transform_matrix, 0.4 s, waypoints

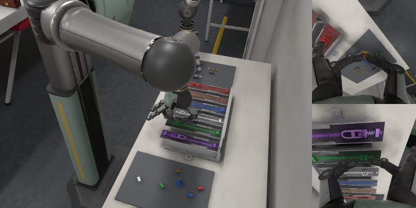R 372 -96 66, 4 0 -100, -100 -2 -4, 26, tips 0 -23 129, 23 102 130, 0 21 131, -23 102 130. L 310 243 92, 1 -2 -100, -66 75 -3, 6, tips 0 15 129, 23 -91 137, 0 -9 131, -23 -93 137. Base. Camera 511 -760 761, -23 70 -67, 95 31 0
right matrix: 0.022 -0.999 0.039 0.372 -1.000 -0.022 0.003 -0.096 -0.002 -0.039 -0.999 0.066; gripper: 0.026; thumb: 0.000 -0.023 0.129; index: 0.023 0.102 0.130; middle: 0.000 0.021 0.131; ring: -0.023 0.102 0.130
left matrix: -0.753 -0.658 0.013 0.310 -0.658 0.753 -0.023 0.243 0.005 -0.026 -1.000 0.092; gripper: 0.006; thumb: 0.000 0.015 0.129; index: 0.023 -0.091 0.137; middle: 0.000 -0.009 0.131; ring: -0.023 -0.093 0.137
base: 0.000 0.000 0.000

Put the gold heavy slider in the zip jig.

right matrix: 0.055 -0.998 0.037 0.373 -0.999 -0.054 0.004 -0.100 -0.002 -0.037 -0.999 0.068; gripper: 0.027; thumb: 0.000 -0.024 0.130
left matrix: -0.830 -0.558 0.009 0.311 -0.558 0.829 -0.026 0.235 0.007 -0.026 -1.000 0.098; gripper: 0.000; thumb: 0.000 0.013 0.128; index: 0.023 -0.090 0.138; middle: 0.000 -0.006 0.129
